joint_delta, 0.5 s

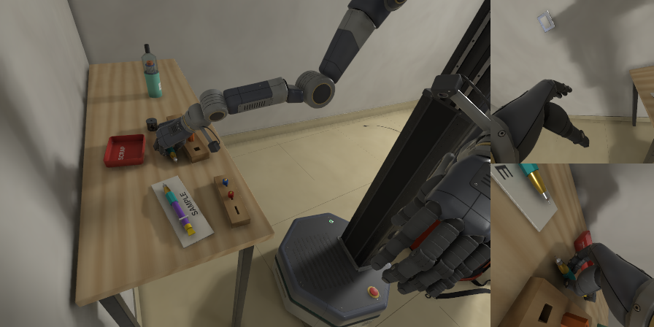R joints -13 36 14 46 -35 -39 -8, 671 -220 799, 14 -50 -85, 97 25 1, 14, tips 15 30 125, 23 59 125, 6 60 126, -10 43 56, -22 42 51. L joints 33 -1 -1 141 9 -87 11, 377 331 1044, 34 -7 -94, -78 -58 -24, 96, tips 15 12 123, 21 -106 124, 4 -106 125, -13 -107 122, -28 -104 102. Torso joints 644. Base. Camera 629 454 1323, -23 -71 -66, -97 25 7

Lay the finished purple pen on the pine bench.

R500500500499501499499504t500497500i500502500m500502500r500499500l501500500 L500501500499499500501500 B500500500
